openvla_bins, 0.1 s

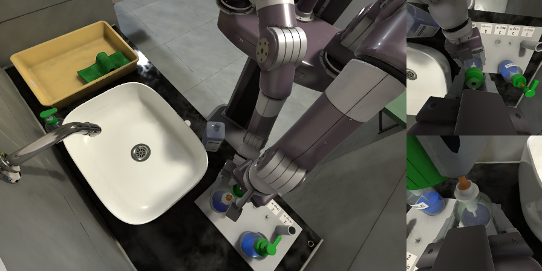R 67 209 640, -45 89 8, -89 -46 9, 73. L 101 146 527, -13 41 91, 60 76 -26, 42. Base. Camera 1476, 13 -41 -90

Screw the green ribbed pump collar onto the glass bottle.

128 128 128 128 128 128 180 128 128 128 128 128 128 93 128 128 128
